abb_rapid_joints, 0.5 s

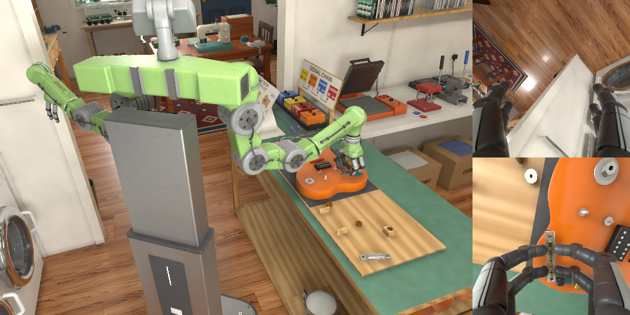R joints 43 10 50 51 122 145 25, 436 -535 102, 0 -1 -100, 60 80 -1, 8, tips 18 -12 130, 18 11 130, -18 12 130, -18 -12 130. L joints 77 38 47 39 162 124 62, 332 791 305, 49 23 -84, -87 19 -45, 126, tips 18 74 147, 18 -74 147, -18 -74 147, -18 74 147. Torso joints 787. Base. Camera -885 -552 966, 79 31 -52, 33 -94 -5
T_ROB_R: MoveAbsJ [43.5,9.8,50.4,51.2,121.8,145.0,25.1], vmax, fine, tool0;
T_ROB_R: g_MoveTo 7.7;
T_ROB_R: Set_thumb [18.0,-12.4,129.6];
T_ROB_R: Set_index [18.4,11.3,129.8];
T_ROB_R: Set_middle [-18.4,11.7,129.9];
T_ROB_R: Set_ring [-18.4,-12.2,130.4];
T_ROB_L: MoveAbsJ [76.6,37.8,46.8,38.6,161.9,124.4,61.8], vmax, fine, tool0;
T_ROB_L: g_MoveTo 126.1;
T_ROB_L: Set_thumb [18.4,74.0,146.6];
T_ROB_L: Set_index [18.4,-74.1,146.5];
T_ROB_L: Set_middle [-18.4,-74.1,146.5];
T_ROB_L: Set_ring [-18.4,74.1,146.5];
Set_torso [787.3];
Set_base [0.0,0.0,0.0];

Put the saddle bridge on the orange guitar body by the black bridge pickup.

T_ROB_R: MoveAbsJ [33.6,7.5,48.9,57.2,117.5,150.3,44.8], vmax, fine, tool0;
T_ROB_R: g_MoveTo 0.0;
T_ROB_R: Set_thumb [19.0,-5.4,126.6];
T_ROB_R: Set_index [18.4,-0.7,122.7];
T_ROB_R: Set_middle [-18.4,-1.2,122.7];
T_ROB_R: Set_ring [-18.4,2.8,121.4];
T_ROB_L: MoveAbsJ [76.7,37.7,46.8,38.7,162.0,124.5,61.8], vmax, fine, tool0;
Set_base [0.0,-0.1,0.0];
